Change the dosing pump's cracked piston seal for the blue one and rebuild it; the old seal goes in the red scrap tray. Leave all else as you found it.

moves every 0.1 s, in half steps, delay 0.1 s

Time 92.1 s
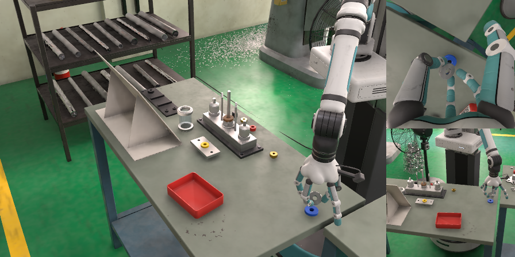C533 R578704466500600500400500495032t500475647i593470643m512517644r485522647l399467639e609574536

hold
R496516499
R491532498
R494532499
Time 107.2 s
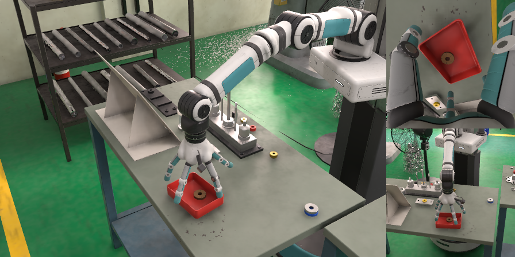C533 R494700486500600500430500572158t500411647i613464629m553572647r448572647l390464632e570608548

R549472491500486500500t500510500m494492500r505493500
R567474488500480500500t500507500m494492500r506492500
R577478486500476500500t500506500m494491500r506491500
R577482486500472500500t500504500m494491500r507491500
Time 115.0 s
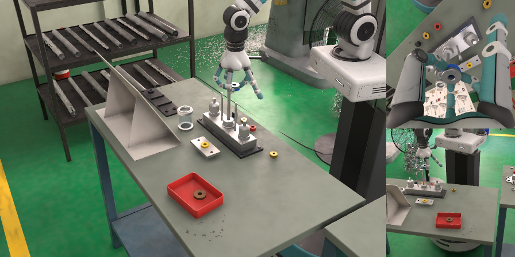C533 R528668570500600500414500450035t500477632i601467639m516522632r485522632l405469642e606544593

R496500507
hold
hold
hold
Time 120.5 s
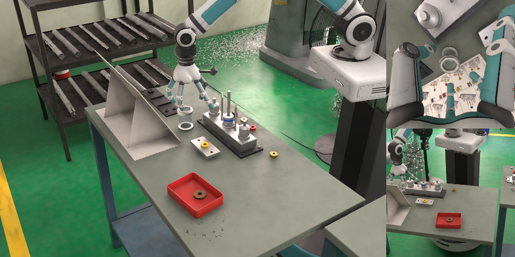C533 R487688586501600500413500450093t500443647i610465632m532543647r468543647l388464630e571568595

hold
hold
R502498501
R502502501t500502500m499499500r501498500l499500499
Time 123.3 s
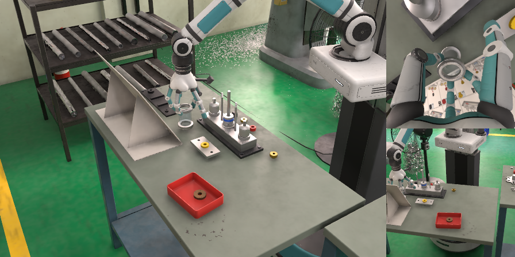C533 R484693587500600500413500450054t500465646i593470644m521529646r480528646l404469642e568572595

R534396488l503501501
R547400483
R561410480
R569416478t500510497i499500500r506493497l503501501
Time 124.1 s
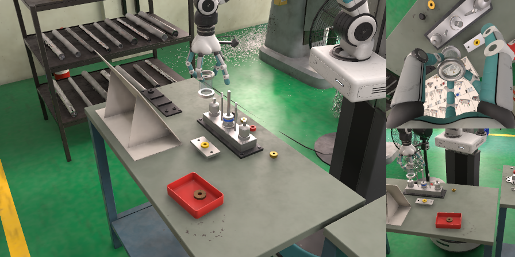C533 R507656578499600500413499451054t500465646i589471645m521529646r480528646l411471645e597548595

R578460474
R559484480
R535500490
hold
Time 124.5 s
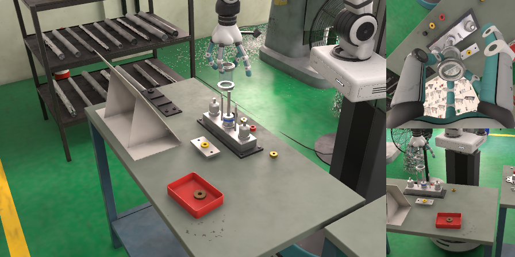C533 R523648572499600500413499450054t500465646i589471645m521529646r480528646l411471645e613541596

hold
R502496501
hold
R503508503500498500500
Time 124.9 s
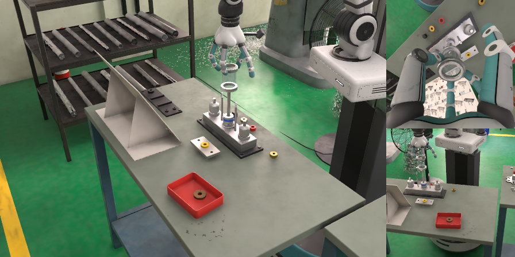C533 R524648572500600500413500451054t500465646i589471645m521529646r480528646l411471645e613541596

R501530504
R500554502
R502572501
R503580503
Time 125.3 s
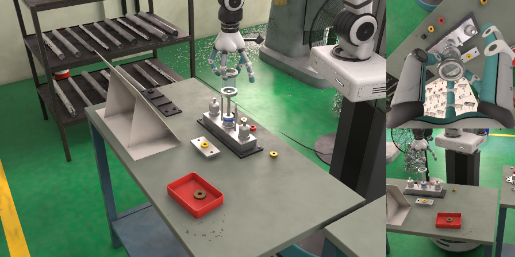C533 R524655572500600500414500450054t500465646i589471645m521529646r480528646l411471645e610542595

R503576503
R503562503
R502542501
R502528501
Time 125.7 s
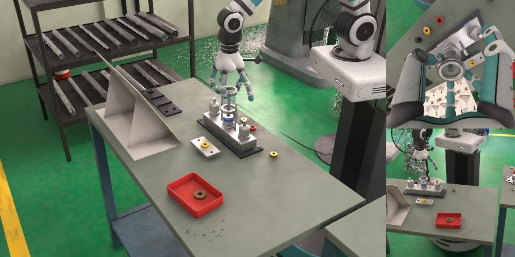C533 R524672572500600500414500450054t500465646i589471645m521529646r480528646l411471645e602546593

R502524501m493492496r507494496
R503528503
R503534503
R500534502
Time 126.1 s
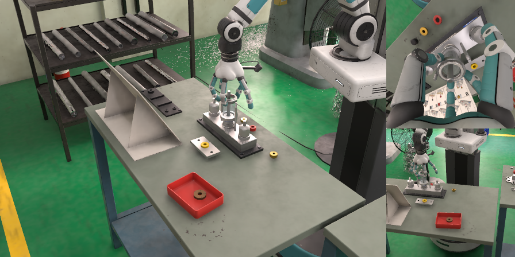C533 R525679572500600500414500450054t500465646i589471645m521529646r480528646l411471645e598548592

R500528502
R500514502
hold
R502498501
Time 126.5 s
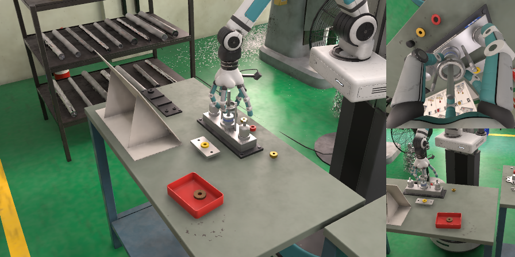C533 R524686572500600500414500450054t500465646i589471645m521529646r480528646l411471645e594550591

hold
hold
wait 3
R501498504
Rr506494498
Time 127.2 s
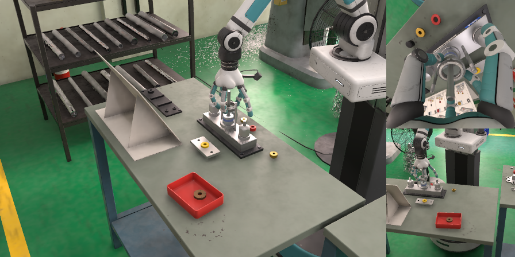C533 R525686572500600500414500450054t500465646i589471645m521529646r480528646l411471645e594550590

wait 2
R500498502t500505498m496496498r503497498
Rt500499500m500499500r500500499
Rm501500500
R502498501t500499500m501501500r500501500
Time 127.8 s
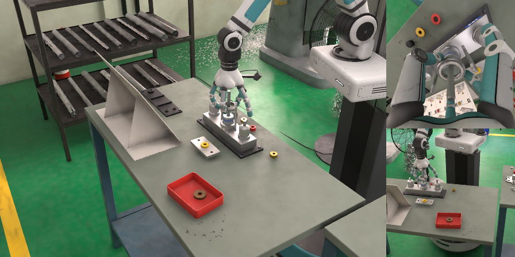C533 R524686572500600500414500450057t500463647i589471645m522530646r479529646l411471645e593550590

Rr500501500
Rt500499500i502499499m501501500r499501500l498499499
Rt500494500i504499498m503504500r497505500l496499498
R502494501t500490500i514496493m505507501r495507501l488496493
R500470502t500489500i516495491m506510500r493510501l487496492
R500440502t500489500i513496492m507510500r492510501l484495489
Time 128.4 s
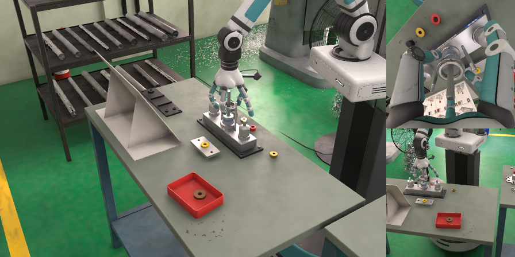C533 R525685572500600500414500450070t500456647i597469641m526535647r476534646l404469641e594550591

R497414497t500491500i511496492m506508500r493508500l488496491
R489402486i508497493m503505500l490497493
R470416470l494498495
R455442455i504499497
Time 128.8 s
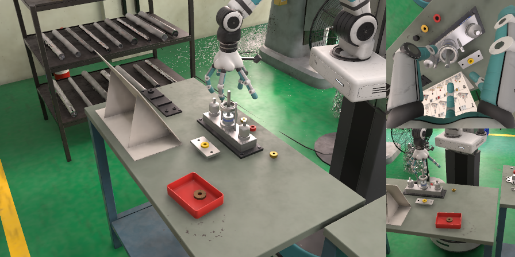C533 R522667569499600500414499450092t500446647i610464632m532544647r468543647l389464631e602546592

R446488443
R443532439
R446564445l498499498
R454580453i501499499l498499498
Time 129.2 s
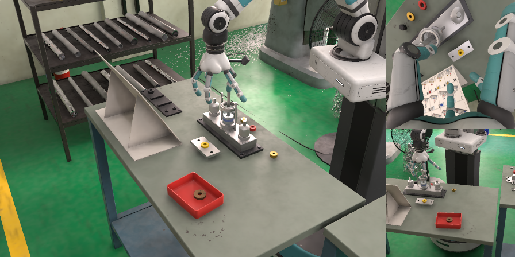C533 R510667557500600500414500450093t500445647i612464630m531544647r468544647l391465633e594550587

R465592465
R473598471499502502500
R481602480i501500499l496499496
R487602487
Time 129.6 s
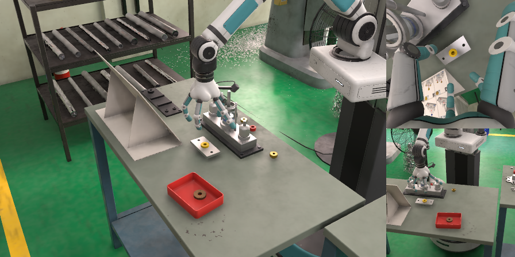C533 R502688548500600500413501450093t500445647i613463629m531544647r468544647l392465633e580563580

R494586493l497499498
R500562498
R500532502l496499496
Rl497499497
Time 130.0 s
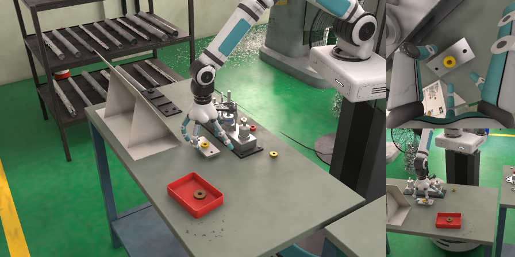C533 R501705547500600500413500450093t500445647i613463629m531544647r468544647l390464632e572573576

hold
R503498503
R503502503t500502500m499498500r501499500
R502514501t500505500m497495500r503496500
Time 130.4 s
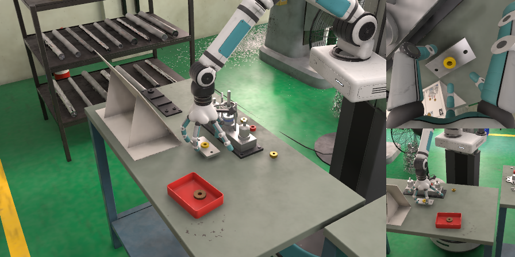C533 R501705547500600500413500450093t500445647i613463629m531544647r468544647l388464630e571574576

R502528501t500509500m495493500r505493500
R502532501t500511500m494491500r507491500
R503528503t500511500m493491500r507491500
R503514503t500511500m493490500r507490500
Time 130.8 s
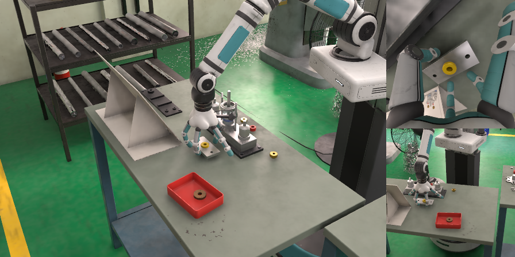C533 R501711547500600500413500450075t500455647i613463629m527537647r473537647l388464630e570577575

Rt500511500m493490500r507490500
Rm496493500r505493500
Rt500504498i499500501m499498499r501499499l501500501
Rt500509495i495501504m497494496r503495496l505502505
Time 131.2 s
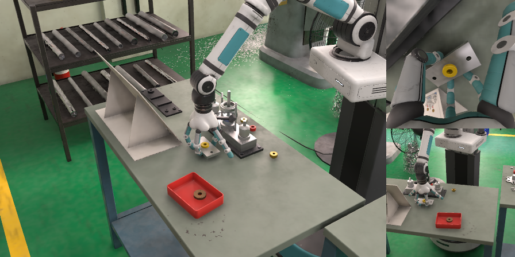C533 R501712547500600500413500450059t500462648i613463629m522530648r478530648l388464630e569578574

Rt500514493i494502505m494490495r506491495l506502505
Ri494502505l506502505
Rt500515495i494502505m493489496r506490497l506502505
Ri494502505m494489496l506502505
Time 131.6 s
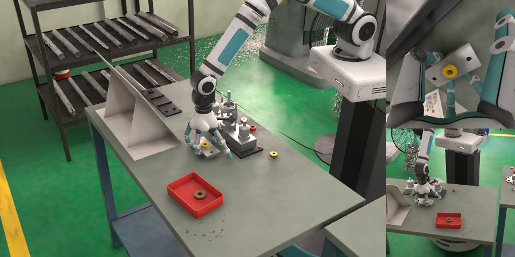C533 R501713547500600500413500451058t500463646i607465634m521530646r479530646l394466635e569578574

Ri494502505l506502505
Ri494502504l506502504
Ri494502504r505490496l503501502
hold
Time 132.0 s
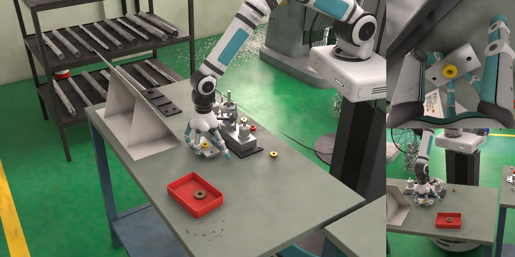C533 R501713547500600500413500451057t500463646i600467640m521530646r479530646l401468640e569578574

Ri495502503m495489496l502501501
hold
hold
R502468501i497501501r504489497l504501502
R502438501
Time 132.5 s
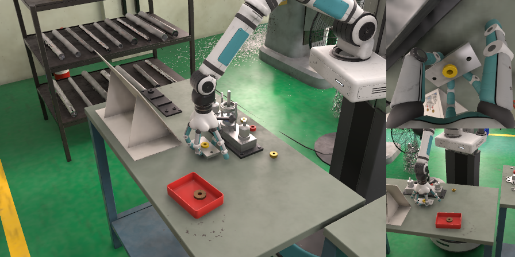C533 R501713547500600500413500451057t500463646i594469643m521530646r479530646l403469642e569578574

R503410505i497501501m496489496l504501502
R509394510i497501501l504501502
R514390517
R522394524
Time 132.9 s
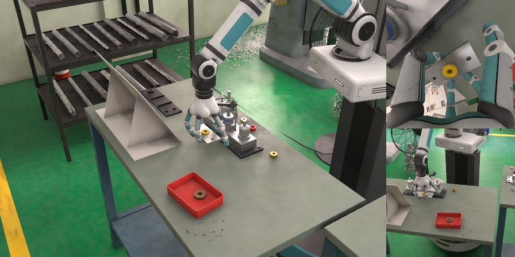C533 R502696548499600500413499450057t500463646i591470644m521530646r479530646l407470644e576568577

R528400532
R534404541r503489496l502501501
R544414549
R550424556
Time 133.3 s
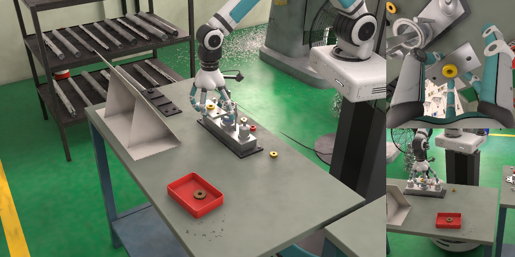C533 R508675554499600500413499450057t500463646i589471645m521530646r479530646l409471645e588555584

R556438563
R558454564m497488496r503489496
R550480554
R533502537
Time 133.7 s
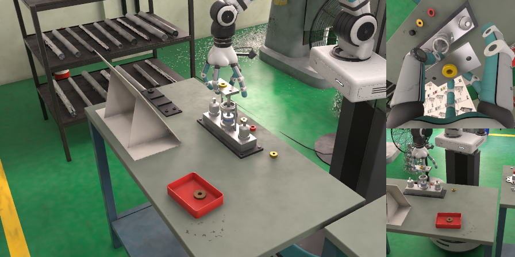C533 R519662567499600499413499450057t500463647i589471645m521530646r479529646l410471645e603545592

R515508519
hold
R502496501
Rm497489497r502488496
